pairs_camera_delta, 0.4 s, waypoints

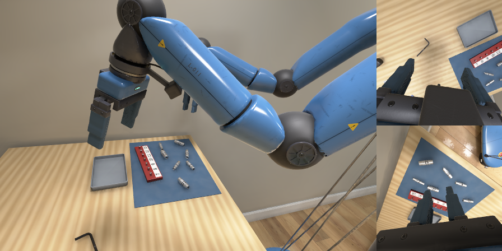R 6 -69 807, -17 93 31, 86 30 -41, 28. L -153 9 420, -36 81 45, 30 -36 88, 94. Camera 470, 8 -90 -42

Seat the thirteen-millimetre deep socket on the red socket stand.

R: position x=-49 y=-16 z=-45 rotation rx=+1.3 ry=-24.5 rz=-8.3 | L: position x=+0 y=+0 z=+0
